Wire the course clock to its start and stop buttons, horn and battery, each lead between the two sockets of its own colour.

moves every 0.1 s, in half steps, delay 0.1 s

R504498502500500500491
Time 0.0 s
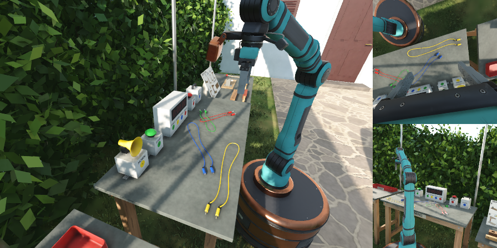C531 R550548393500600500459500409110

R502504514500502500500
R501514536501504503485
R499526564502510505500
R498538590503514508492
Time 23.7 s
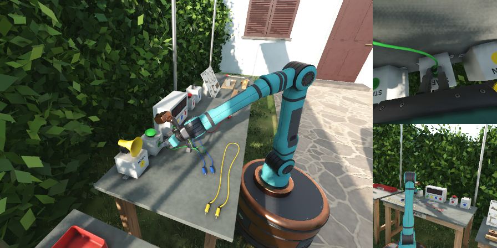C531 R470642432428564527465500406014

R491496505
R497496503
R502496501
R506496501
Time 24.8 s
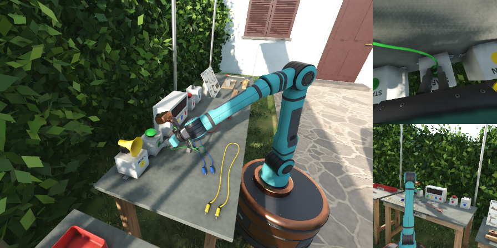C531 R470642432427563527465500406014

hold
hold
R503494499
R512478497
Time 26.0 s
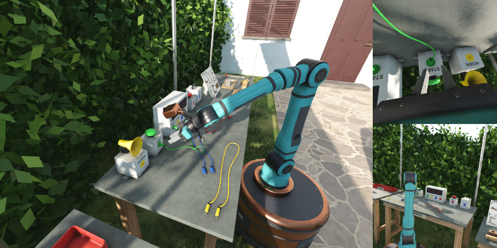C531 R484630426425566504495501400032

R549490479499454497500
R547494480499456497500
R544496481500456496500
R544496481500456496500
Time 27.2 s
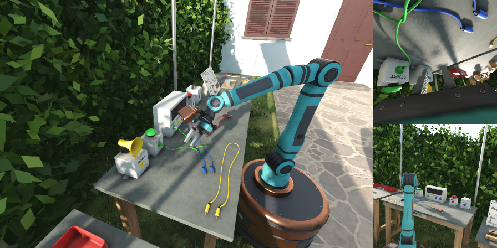C531 R506629415449571451570500428032

R544498481502454496500
R544500481503454497500
R544502481503454497500
R546502482503454497500
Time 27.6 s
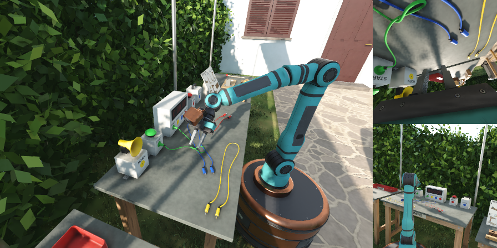C531 R514629412466573440587500450032

R547502480503454497500
R549504481503456497500
R549506479503456497500
R549510479503456497500
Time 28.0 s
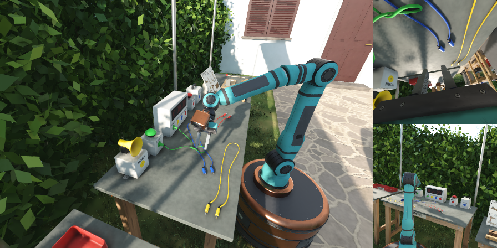C531 R522630408484574435597500476032

R552514478504454500500
R552518478504456500500
R553518476504458500500
R542518475503468499500
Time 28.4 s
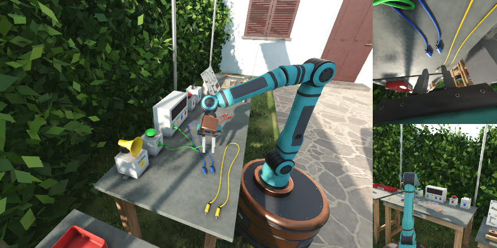C531 R530633404501576435600501502032

R531518477501478498500
R518516480501488498500
R509512485
R505506489
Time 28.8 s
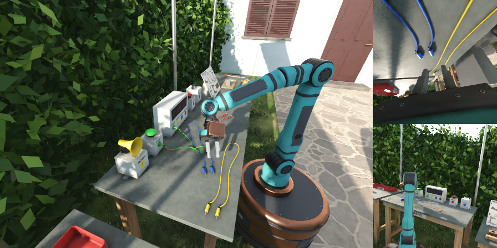C531 R534636400508577436599500512032

R503504495
R502500496
hold
hold
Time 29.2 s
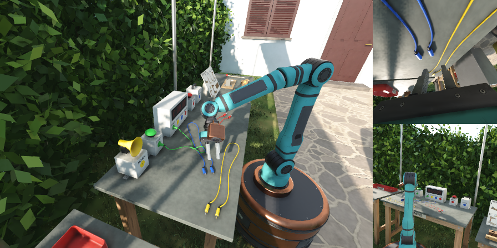C531 R534637399508577436599500512032

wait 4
R503498503
hold
hold
R504496502
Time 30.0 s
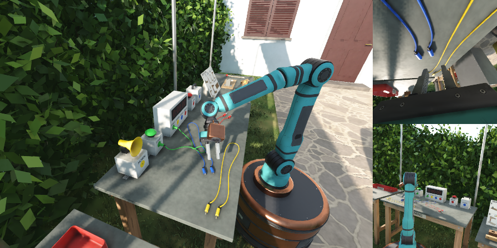C531 R534637399508577436599500512032

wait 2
R500512500491498500500
R499526497483496499500
R497540497473494496500
R497544497467492496500
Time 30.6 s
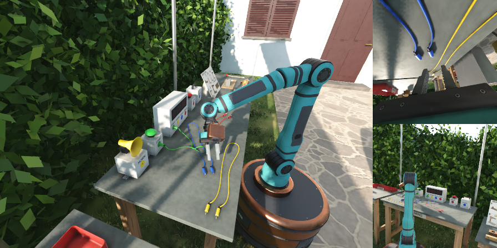C531 R534640399510573432599500514032

R497548497471494496500
R499548497478496496500
R501540498
R504530500
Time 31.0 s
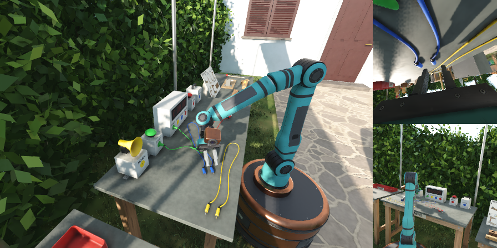C531 R533649398514560421599500517032

R504516502
hold
hold
hold
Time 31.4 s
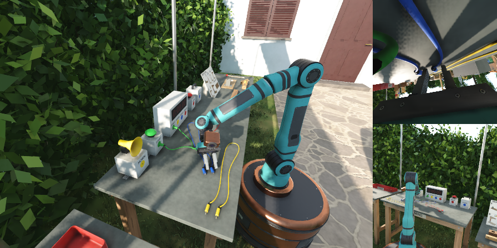C531 R533652398514559421598500517032

R502498501
R502498501500500500468
hold
hold
hold
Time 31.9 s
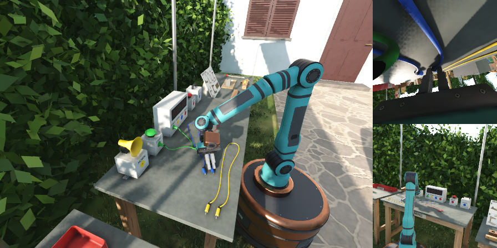C531 R533652398514559421598500517012

R502494501
R499478506504506502500
R499456513508514502500
R497432521510524502500
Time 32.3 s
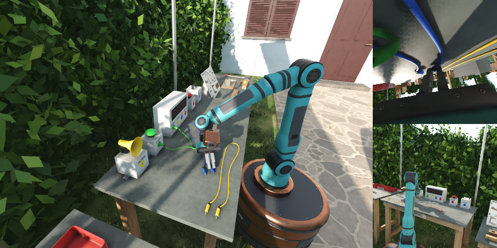C531 R533649399511561422599500514011

R497416530513532501500
R492416545513538501500
R490424559513542501500
R486444573513544500500
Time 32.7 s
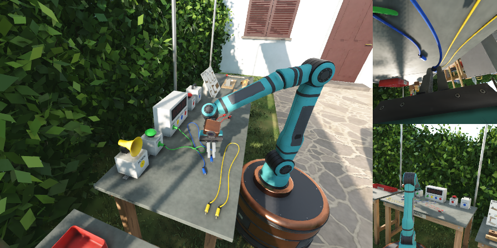C531 R532636406495567426600500493011

R486462582513544500500
R487480586512544499500
R488492587510544498500
R489498585510544498500
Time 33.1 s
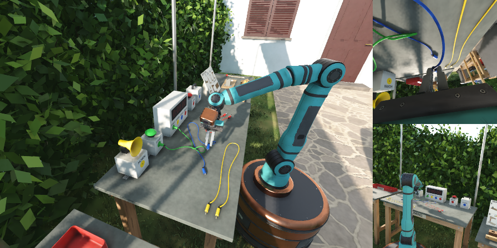C531 R529631421477572434594500467011

R487500584508546497500
R488500583508546497500
R488502583505546498500
R489502581505546498500
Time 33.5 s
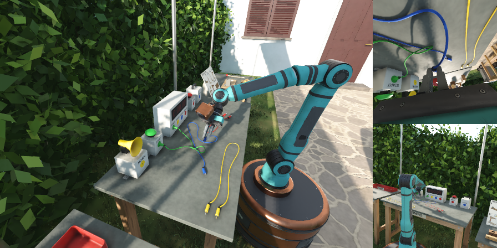C531 R527631435462575445582499442011

R489502581504546500500
R487502580503546499500
R487500580502546501500
R489502581502546501500
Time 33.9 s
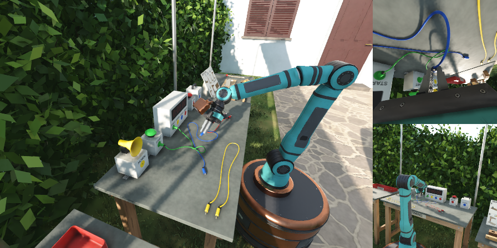C531 R524631449449576459563499422011

R489502581501546503500
R489502581500546504500
R488502583500546504500
R486502582499546506500
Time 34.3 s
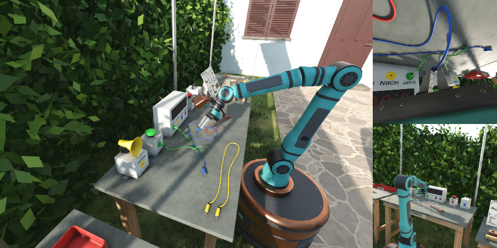C531 R522632464439574474539500408011

R488502583499546506500
R487502584498544508500
R487502586500544509500
R486504588502544510500
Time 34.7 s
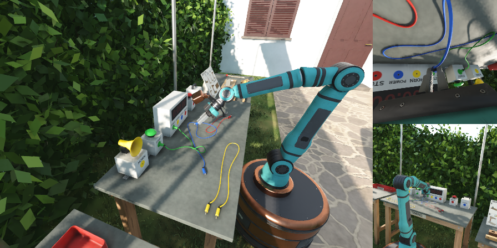C531 R520632479431571491513499401011

R483504589501546512500
R479508594503546512500
R473512591502544514500
R467518575503536512500
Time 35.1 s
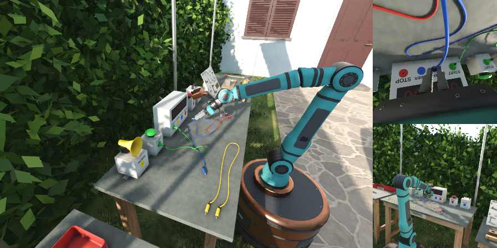C531 R516634495426566511486500401011

R463522556504530511500
R460526543505526509500
R458526533505520509500
R455526526503516508500
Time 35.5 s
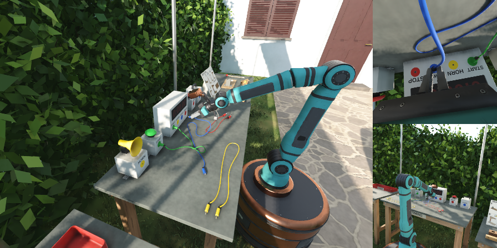C531 R509638503425561525469501405011

R458520518
R468512512
R481504507
R489498504
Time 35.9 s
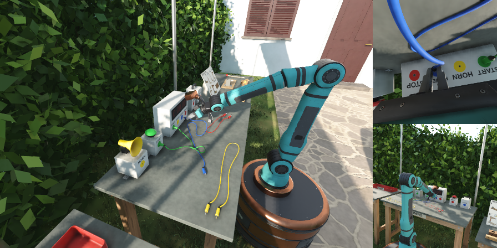C531 R503641506425560528466500406011

hold
hold
hold
hold
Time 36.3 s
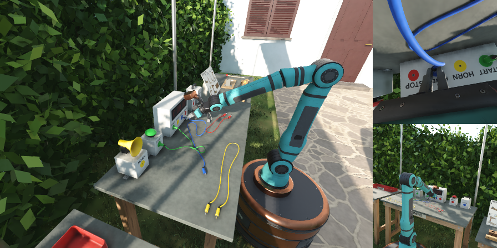C531 R502641506425560528466500406011

hold
hold
R501500498
hold
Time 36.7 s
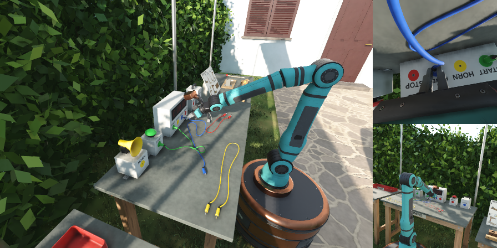C531 R502641506425560528466500406011

hold
hold
R499496502499502502500
R495496502
R492496503
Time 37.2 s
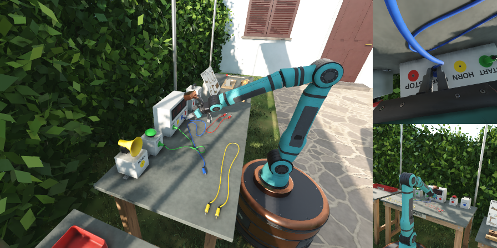C531 R502641506425559528465500406011

R489498504
R486498507
R481498509
R478498510
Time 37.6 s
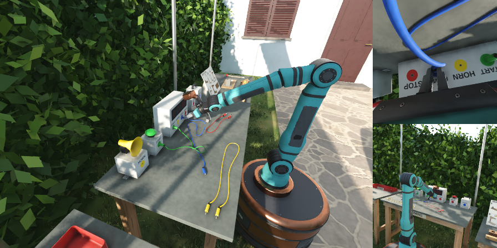C531 R500641507425559528465500406012

R475498511
R479498508
hold
hold
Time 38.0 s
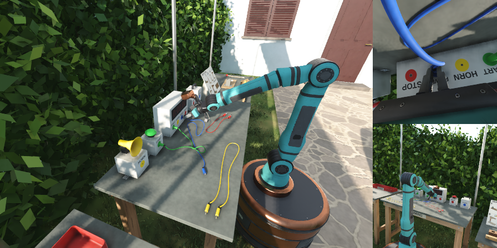C531 R498641508426561528465500407012

hold
R492498503
R497498501
R503498499
R507498499
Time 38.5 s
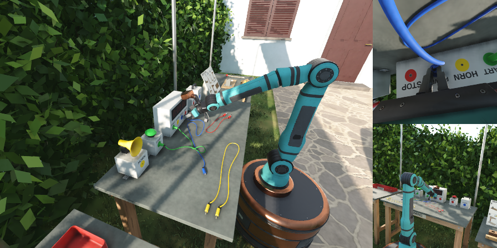C531 R498641508425560528465500406011

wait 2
R505496498
hold
R503496497
R501496498500500500521
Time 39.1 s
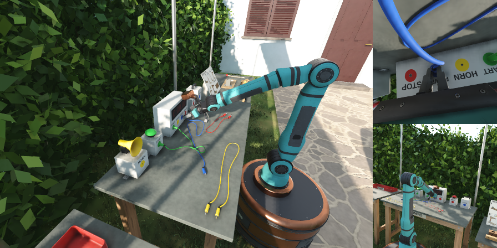C531 R498641508424559528465500406011

hold
hold
hold
R503496499
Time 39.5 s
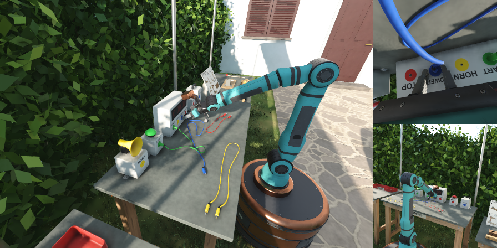C531 R498641508424559528465500406032

R513480495
R524458487
R537440467500498500500
R544434448500496496500
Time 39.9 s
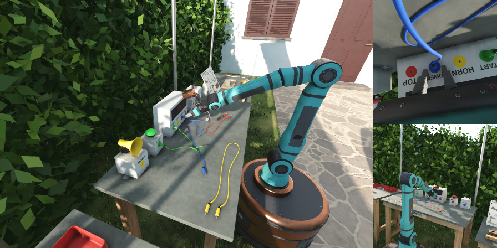C531 R501636505424559528465500406032

R539448434498486490500
R531466428495476487500
R522484424494466484500
R519492421495460482500
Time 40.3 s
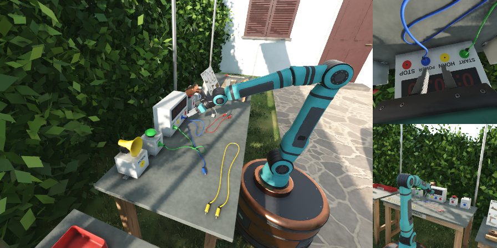C531 R507629494426565518476500403032

R518496418497456483500
R515496419497456483500
R514498423499456484500
R513498424499456484500
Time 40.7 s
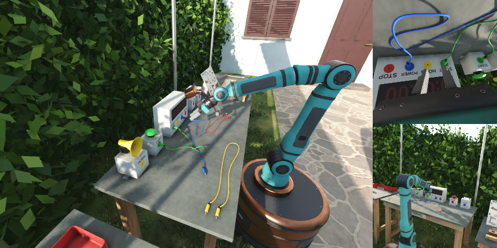C531 R509628480431572499502500400032

R514500427500454485500
R515498430502454486500
R514498432503454488500
R514498432503454488500
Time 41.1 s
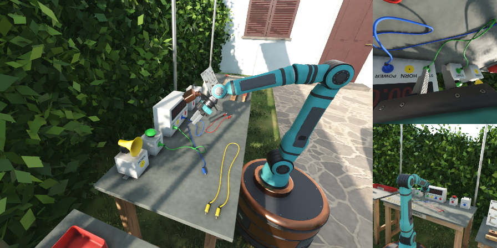C531 R512628467440578483529501404032

R513498433502454490500
R513498433502454490500
R513500433503454493500
R513500433503452493500
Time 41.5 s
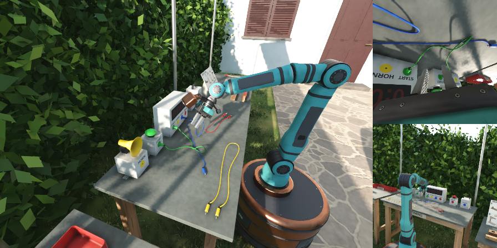C531 R514628455451582469554500416032

R512500435503452495500
R513500433502452496500
R515500434501454498500
R513498433501454498500
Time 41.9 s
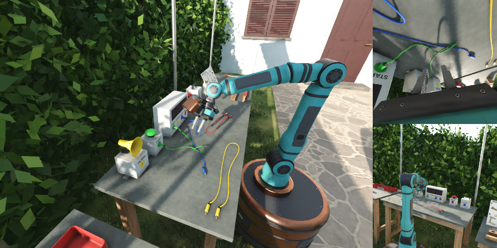C531 R516628443464583459576501435032

R514498432501454498500
R514500432498454499500
R515500430496454500500
R515502430496454500500
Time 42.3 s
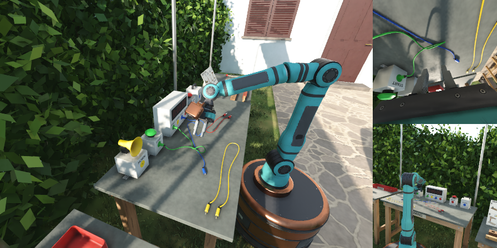C531 R518628431477584450591500458032

R514502427495452502500
R517504426493452501500
R516508422491454500500
R517512420491454500500
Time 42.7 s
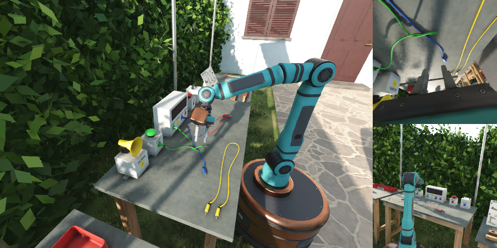C531 R520629418492582443599500486032

R518518418491456500500
R517522420489458499500
R517524426489464499500
R511524439490474498500
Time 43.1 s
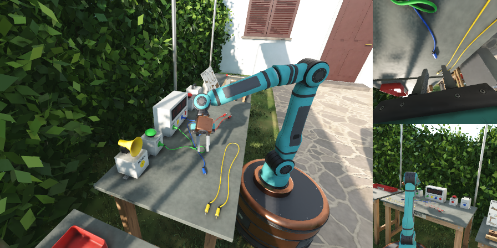C531 R523633404507578438599500511032

R509520458492484498500
R506514472
R505508485
R503504493
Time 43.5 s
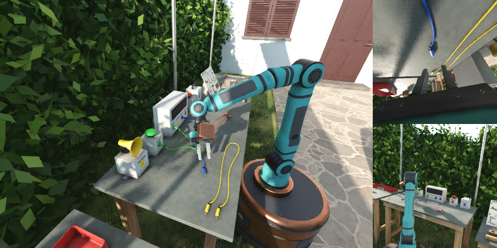C531 R524637398512576436598500519032

R502502496
hold
hold
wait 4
R503496503
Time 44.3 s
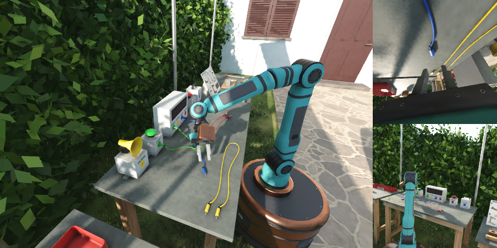C531 R524637397512576436598500518032

hold
hold
hold
R502500501
R501512498494500499500
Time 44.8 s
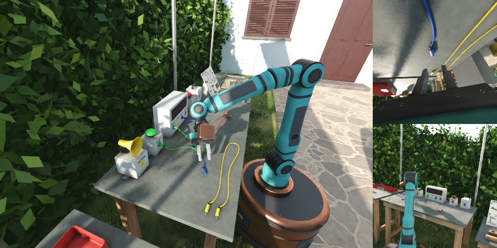C531 R524637397512576436598500518032

R501526498486502498500
R502540496478504496500
R502548496474504495500
R502550496478504496500
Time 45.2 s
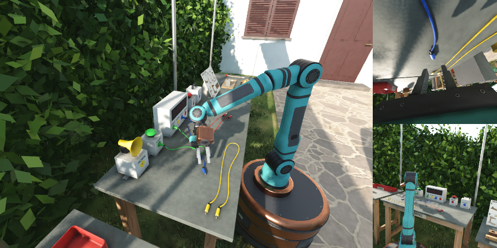C531 R524644397512568428599500517032

R501546498486502498500
R502538501492502498500
R502528501
hold
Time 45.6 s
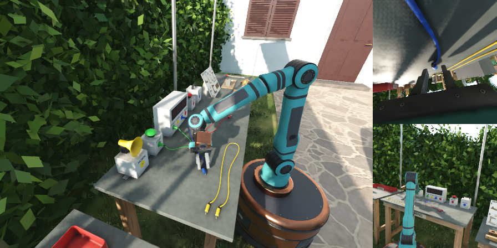C531 R523651396512563423599500516032

hold
hold
hold
R502498501500500500468
hold
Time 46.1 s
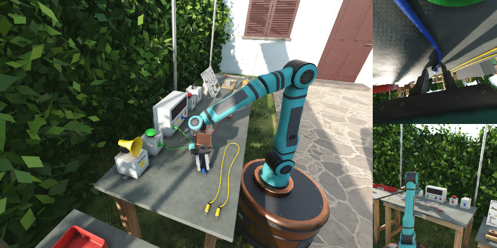C531 R523652396512563423599500516025

hold
hold
R503486503
R504464511
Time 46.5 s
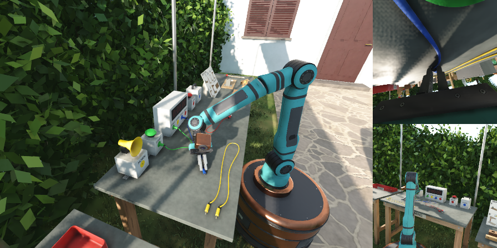C531 R523652396512563423599499516012

R505436522499504502500
R506412534499510502500
R509406553500516500500
R512412578500522500500
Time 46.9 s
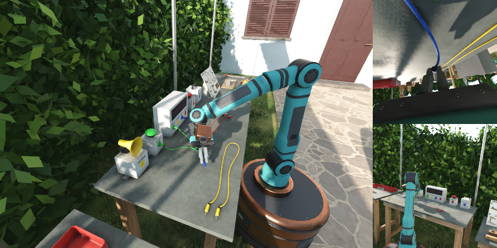C531 R524639402508563423599500511012

R515434602500526500500
R519462621502530501500
R520484628502532501500
R521496631502534501500
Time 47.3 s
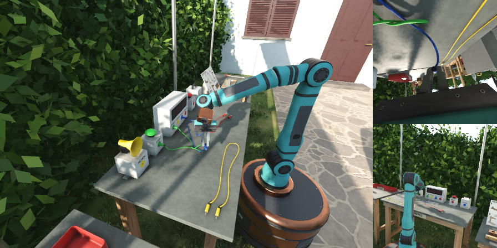C531 R527631421495563422600500494012

R520500633500536500500
R522502634502538501500
R522502634502538501500
R522502634503538499500
